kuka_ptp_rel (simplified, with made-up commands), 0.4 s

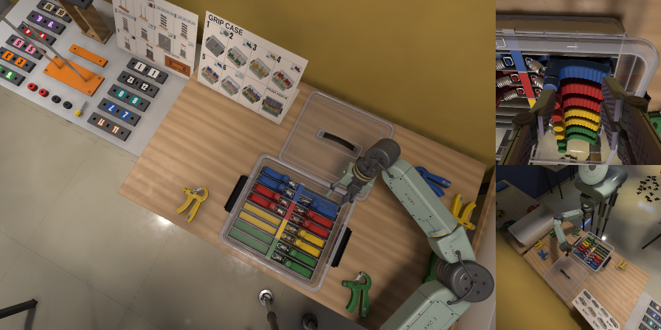R joints 23 105 -87 85 -53 102 65, 654 214 169, -41 5 -91, 1 -100 -5, 46. Torso joints 606. Base. Camera 405 425 1090, 22 12 -97, 46 -89 0

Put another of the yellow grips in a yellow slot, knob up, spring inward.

PTP_REL {A1 9.75, A2 0.93, A3 0.07, A4 -0.24, A5 -6.78, A6 0.75, A7 -10.29}
GRIP(76.3)
